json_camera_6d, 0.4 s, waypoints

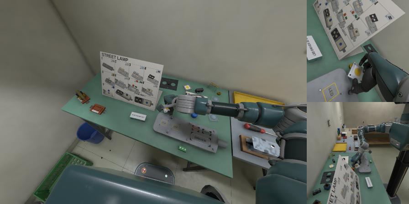R 85 38 630, -4 57 82, -24 -81 54, 30, tips 16 16 111, 16 77 111, 6 45 63, -10 43 56, -22 42 51. Base. Camera 1461, 0 -57 -82
{"arm": {"position": [0.085, 0.038, 0.630], "rotation": [-0.971, 0.171, -0.167, -0.236, -0.806, 0.544], "gripper": 0.030, "thumb": [0.016, 0.016, 0.111], "index": [0.016, 0.077, 0.111], "middle": [0.006, 0.045, 0.063], "ring": [-0.010, 0.043, 0.056], "little": [-0.022, 0.042, 0.051]}, "base": [0.000, 0.000, 0.000]}

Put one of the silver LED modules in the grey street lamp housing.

{"arm": {"position": [0.075, 0.071, 0.605], "rotation": [-0.995, -0.103, 0.011, 0.092, -0.823, 0.561], "gripper": 0.014, "thumb": [0.017, 0.036, 0.105], "index": [0.019, 0.058, 0.104], "middle": [0.006, 0.045, 0.063], "ring": [-0.011, 0.044, 0.055], "little": [-0.022, 0.042, 0.051]}, "base": [0.000, 0.000, 0.000]}
